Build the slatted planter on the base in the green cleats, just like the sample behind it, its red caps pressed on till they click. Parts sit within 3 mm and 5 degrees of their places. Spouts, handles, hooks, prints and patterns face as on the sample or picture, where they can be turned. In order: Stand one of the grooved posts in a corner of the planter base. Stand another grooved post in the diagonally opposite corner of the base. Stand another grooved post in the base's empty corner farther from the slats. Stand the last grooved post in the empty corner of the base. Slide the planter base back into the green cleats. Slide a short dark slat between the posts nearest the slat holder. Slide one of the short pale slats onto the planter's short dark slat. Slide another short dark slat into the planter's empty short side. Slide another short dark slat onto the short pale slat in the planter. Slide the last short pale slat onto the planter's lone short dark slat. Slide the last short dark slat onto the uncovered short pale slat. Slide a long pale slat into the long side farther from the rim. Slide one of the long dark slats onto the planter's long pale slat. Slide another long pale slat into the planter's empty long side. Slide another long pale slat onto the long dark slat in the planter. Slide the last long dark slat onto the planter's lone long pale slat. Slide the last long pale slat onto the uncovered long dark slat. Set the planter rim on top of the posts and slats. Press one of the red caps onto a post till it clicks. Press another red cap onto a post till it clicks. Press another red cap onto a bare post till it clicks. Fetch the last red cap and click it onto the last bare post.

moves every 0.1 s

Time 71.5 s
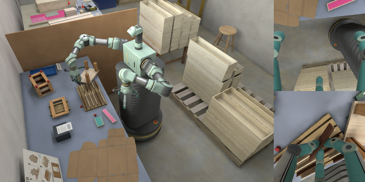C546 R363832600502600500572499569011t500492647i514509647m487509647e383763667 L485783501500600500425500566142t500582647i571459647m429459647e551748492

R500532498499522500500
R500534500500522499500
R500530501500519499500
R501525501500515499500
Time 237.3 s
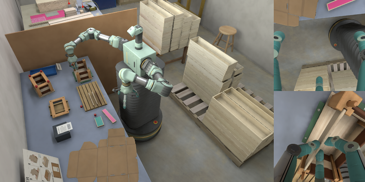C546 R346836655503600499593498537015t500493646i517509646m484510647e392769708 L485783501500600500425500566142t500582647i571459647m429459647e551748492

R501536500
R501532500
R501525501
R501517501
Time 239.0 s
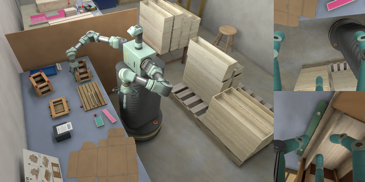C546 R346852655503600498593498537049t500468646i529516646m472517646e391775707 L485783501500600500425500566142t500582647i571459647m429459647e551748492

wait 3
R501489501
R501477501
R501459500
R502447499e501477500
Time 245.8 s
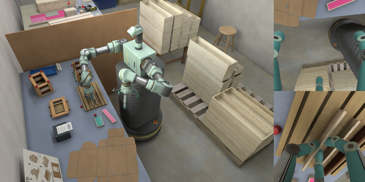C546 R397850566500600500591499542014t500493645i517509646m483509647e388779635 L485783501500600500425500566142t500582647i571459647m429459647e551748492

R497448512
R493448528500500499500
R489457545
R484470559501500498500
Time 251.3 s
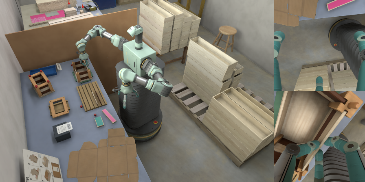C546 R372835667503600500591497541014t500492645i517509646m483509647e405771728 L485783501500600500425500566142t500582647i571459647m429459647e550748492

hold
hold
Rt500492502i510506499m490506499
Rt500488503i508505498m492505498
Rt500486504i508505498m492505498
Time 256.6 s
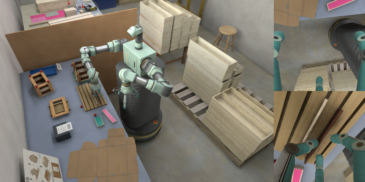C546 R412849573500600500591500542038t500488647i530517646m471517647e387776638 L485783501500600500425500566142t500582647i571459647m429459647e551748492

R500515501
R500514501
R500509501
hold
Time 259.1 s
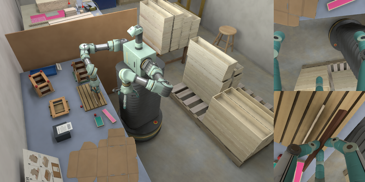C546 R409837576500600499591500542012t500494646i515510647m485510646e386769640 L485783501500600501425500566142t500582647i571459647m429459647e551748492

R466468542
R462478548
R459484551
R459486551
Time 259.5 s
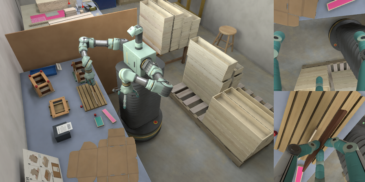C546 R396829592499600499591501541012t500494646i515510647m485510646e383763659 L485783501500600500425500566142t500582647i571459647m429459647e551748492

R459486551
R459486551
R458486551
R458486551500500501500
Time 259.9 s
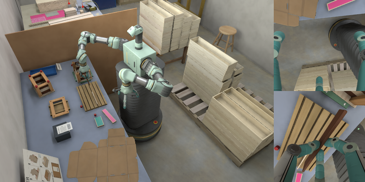C546 R383825609499600499591501541012t500494646i515510647m485510646e384760678 L485783501500600500425500566142t500582647i571459647m429459647e551748492

R458486551
R459486551
R459486551
R459486550
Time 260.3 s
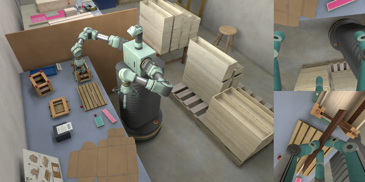C546 R368820627499600499591502541012t500494646i515510647m485510646e388759694 L485783501500600500425500566142t500582647i571459647m429459647e551748492

R459486550500500501500
R459485550
R459486551
R460487549
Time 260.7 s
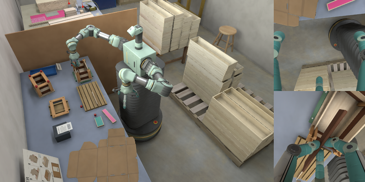C546 R354816645498600499591502541012t500494646i515510647m485510646e392758705 L485783501500600500425500566142t500582647i571459647m429459647e551748492

R467499542
R475512531500500501500
R486521518
R494522508
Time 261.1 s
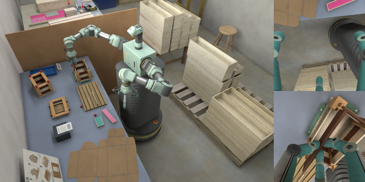C546 R346819655498600498591502541012t500494646i515510647m485510646e394760709 L485783501500600500425500566142t500582647i571459647m429459647e551748492

R500517502
R502512500
hold
R501502500
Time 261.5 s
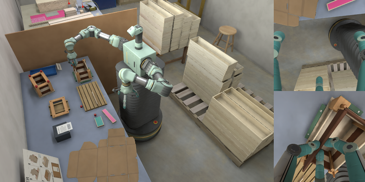C546 R346824655498600499591503541012t500494646i515510647m485510646e394763710 L485783501500600500425500566142t500582647i571459647m429459647e551748492

hold
hold
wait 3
R502498500
R502498499
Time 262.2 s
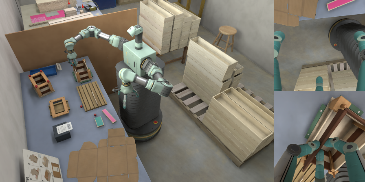C546 R346824655498600499591503541012t500494646i515510647m485510646e394763710 L485783501500600500425500566142t500582647i571459647m429459647e551748492

hold
hold
hold
hold
R502500501502500502500
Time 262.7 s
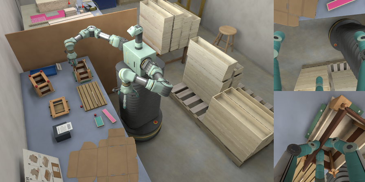C546 R346824655497600499591503541012t500494646i515510647m485510646e393763710 L485783501500600500425500566142t500582647i571459647m429459647e551748492

R502501501504501503500
R502503501505501503500
R502504500
R502504499502500501500
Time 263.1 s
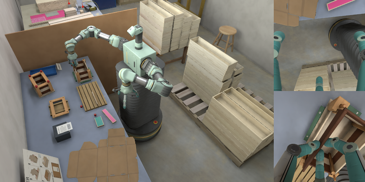C546 R346826655495600503591503541012t500494646i515510647m485510646e393763709 L485783501500600500425500566142t500582647i571459647m429459647e551748492

R502503498
R502502498
R502501499499500500500
R501502500498500499500
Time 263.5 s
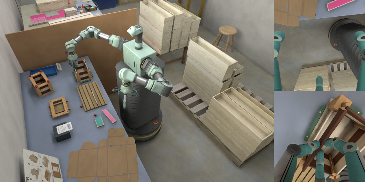C546 R347827654494600504591503541012t500494646i515510647m485510646e393763708 L485783501500600500425500566142t500582647i571459647m429459647e551748492

R501502501497500498500
R500504502496500498500
R500506502
R500511502
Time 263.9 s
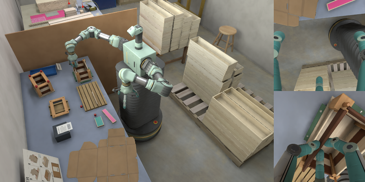C546 R346829655497600500591503541012t500494646i515510647m485510646e393765710 L485783501500600500425500566142t500582647i571459647m429459647e551748492

R501516501499500500500
R501523501e498506497
R501528501e497509496
R501527501
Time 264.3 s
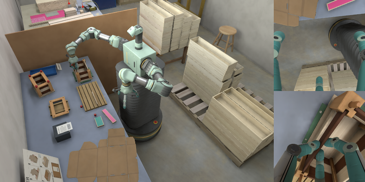C546 R346837655497600499591503541012t500494646i515510647m485510646e393767710 L485783501500600500425500566142t500582647i571459647m429459647e551748492

R501522500
R501516500
R501510500
R501505500
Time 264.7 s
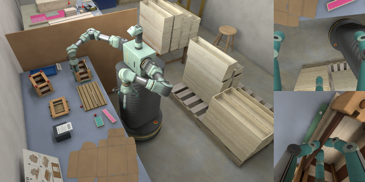C546 R346843655497600499591503541012t500494646i515510647m485510646e392770709 L485783501500600500425500566142t500582647i571459647m429459647e551748492

hold
hold
hold
Rt500487499i510506499m490506499
Rt500489498i508505498m492505498
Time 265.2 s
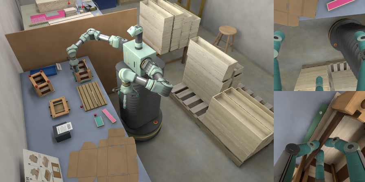C546 R346844655497600499591504541019t500489645i517511645m483512645e392770709 L485783501500600500425500566142t500582647i571459647m429459647e551748492

Rt500489497i508505498m492505498
Rt500485499i510506500m490505500
Rt500483502i507503502m493503502
Rt500487503i504501502m496501502
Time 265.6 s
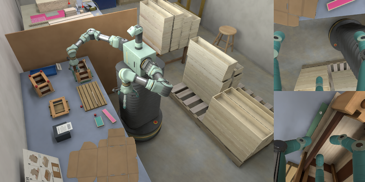C546 R346844655497600499591504541047t500470645i528517646m472517645e392770709 L485783501500600500425500566142t500582647i571459647m429459647e551748492

Rt500494503
Rm500499501
hold
Rt500501500
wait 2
R501488501
R502476500
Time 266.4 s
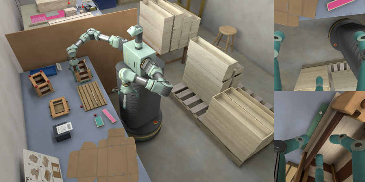C546 R346843655497600499591503541049t500468647i528516646m472516647e392770709 L485783501500600500425500566142t500582647i571459647m429459647e551748492

R504458497
R508448491
R517449477
R527460463501500499500
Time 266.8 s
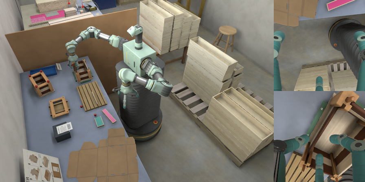C546 R348828652496600499591504541048t500468647i528516646m472516647e393764709 L485783501500600500425500566142t500582647i571459647m429459647e551748492

R536480451
R539496446
R541506444500499499500e487497463
R541509444e487499460
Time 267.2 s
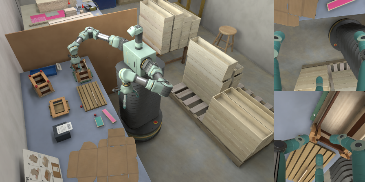C546 R360824634497600500591503541048t500468647i528516646m472516647e389761699 L485783501500600500425500566142t500582647i571459647m429459647e550748492

R541510445e487501455
R542510445e488503452
R541510444500500499500
R541510444
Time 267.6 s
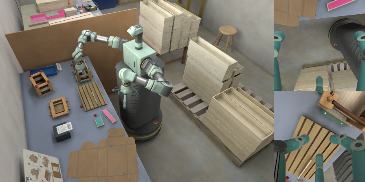C546 R374828614498600500591502542048t500468647i528516646m472516647e385761684 L485783501500600500425500566142t500582647i571459647m429459647e551748492

R541510444
R541510445499500499500
R541510445
R540510445
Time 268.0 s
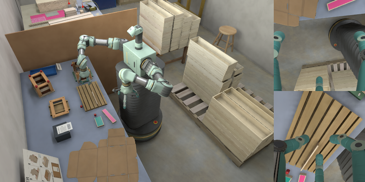C546 R387832595499600500591501541048t500468647i528516646m472516647e383764664 L485783501500600500425500566142t500582647i571459647m429459647e551748492

R540510445
R540512446
R535518453500500499500
R528525462
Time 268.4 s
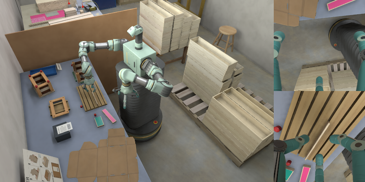C546 R400836575499600500591501542048t500468647i528516646m472516647e385767643 L485783501500600500425500566142t500582647i571459647m429459647e551748492

R517528477
R509527489
R503520498
R501514501
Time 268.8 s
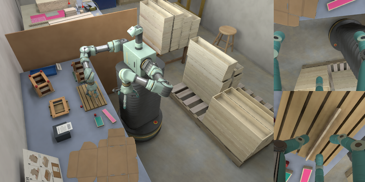C546 R404845569500600501591500541048t500468647i528516646m472516647e387774636 L485783501500600500425500566142t500582647i571459647m429459647e551748492

hold
hold
hold
hold
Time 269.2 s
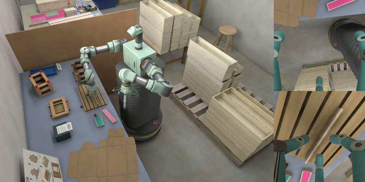C546 R405848569500600500591500541048t500468647i528516646m472516647e387775636 L485783501500600500425500566142t500582647i571459647m429459647e551748492

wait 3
R500499502
R499499502
hold
hold
R500499502
hold
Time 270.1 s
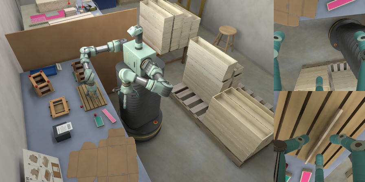C546 R404848569500600500591500541048t500468647i528516646m472516647e387775636 L485783501500600500425500566142t500582647i571459647m429459647e551748492

hold
R501505501
R501510501
R501515502
R500514502
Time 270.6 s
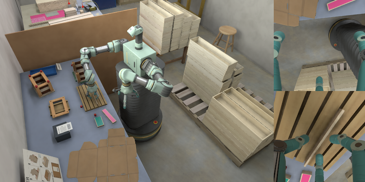C546 R404850569500600500591500541048t500468647i528516646m472516647e387777636 L485783501500600500425500566142t500582647i571459647m429459647e551748492

R500509502
hold
hold
hold
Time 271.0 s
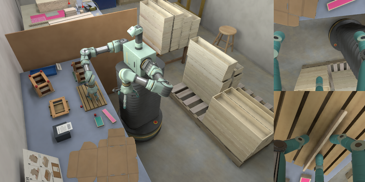C546 R404853569500600500591500541048t500468647i528516646m472516647e387779636 L485783501500600500425500566142t500582647i571459647m429459647e551748492

Rt500510500i491494500m508495500
Rt500514502i489494500m511494500
Rt500514501i490494500m510494500
Rt500517499
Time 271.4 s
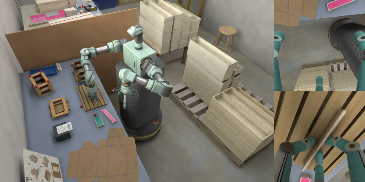C546 R404853569500600500591500541024t500482648i518511647m481511647e387779636 L485783501500600500425500566142t500582647i571459647m429459647e551748492

Rt500515497
Rt500511497
Rt500507497
Rt500509496i500498500m502498500
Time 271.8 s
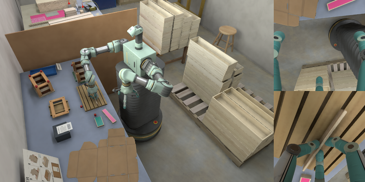C546 R404853569500600500591500541016t500493646i517511647m483511647e387779636 L485783501500600500425500566142t500582647i571459647m429459647e551748492

Rt500512494i500497500m502497499
Rt500513492i499495499m503495498
Rt500513492i499493499m503492498
Rt500512492i499491498m503490497
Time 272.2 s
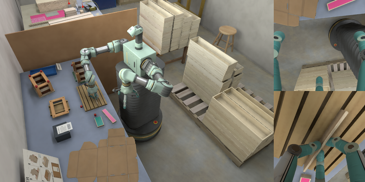C546 R404853569500600500591500541015t500496645i517512647m483512647e387779636 L485783501500600500425500566142t500582647i571459647m429459647e551748492

Rt500511493i499488497m503488496
R500497501
R500488501
R500476501
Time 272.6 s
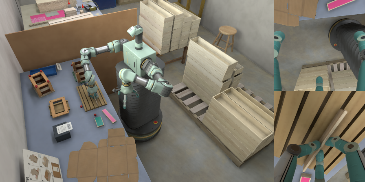C546 R404852569500600500591500541014t500494645i517510647m484510646e387779636 L485783501500600500425500566142t500582647i571459647m429459647e551748492

R498459504
R494448510
R484448524500500499500
R474457538
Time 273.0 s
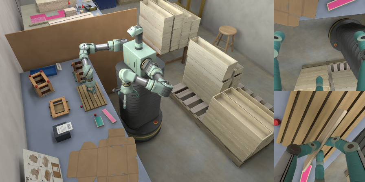C546 R401836573500600500591500541014t500494645i517510647m484510646e386768640 L485783501500600501425500566142t500582647i571459647m429459647e551748492

R465470550
R461479556501500499500
R460484558
R460485558501500499500
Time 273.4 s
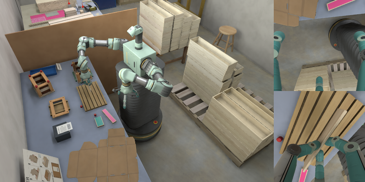C546 R388828592501600500591499541014t500494645i517510647m484510646e383762659 L485783501500600500425500566142t500582647i571459647m429459647e551748492

R461484558
R461484557
R460484557501500499500
R460485557
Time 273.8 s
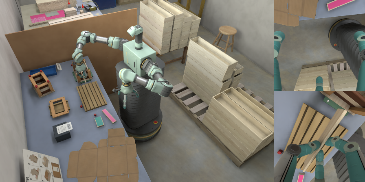C546 R375823612502600501591497541014t500494645i517510647m484510646e384760679 L485783501500600500425500566142t500582647i571459647m429459647e551748492

R460485558
R460485557
R460485557
R460485557501500499500
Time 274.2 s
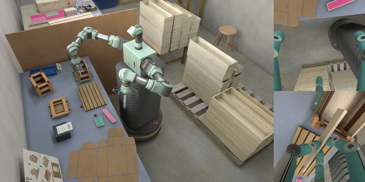C546 R363819629503600501591497541014t500494645i517510647m484510646e388758694 L485783501500600500425500566142t500582647i571459647m429459647e551748492

R460484557
R462486556
R466496550501500500500
R473507541
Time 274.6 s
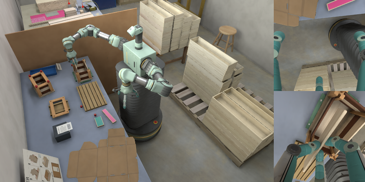C546 R350815649504600502591495541014t500494645i517510647m484510646e392757703 L485783501500600500425500566142t500582647i571459647m429459647e551748492

R483518525
R492521512
R499520503
R501514500
